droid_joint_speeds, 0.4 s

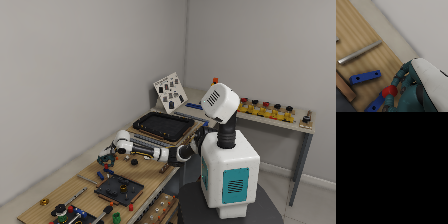R joints 21 39 95 27 -75 20, 527 -480 852, 0 -1 -100, 95 -31 1, 7, tips 18 31 107, 18 62 109, 7 44 63, -10 41 57, -21 41 51. Torso joints 300. Base. Camera 338 784 1773, -12 -90 -42, -99 12 2

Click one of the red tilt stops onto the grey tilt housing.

[-0.40, 0.08, 0.57, 0.16, -0.01, 0.00, 1.00, 0.000, 0.000, 0.000, 0.000, 0.000, 0.000, 0.000, 0.002, -0.002, -0.001, 0.003, -0.001, -0.001, 0.003, -0.003, 0.000, 0.000, 0.000, 0.000]
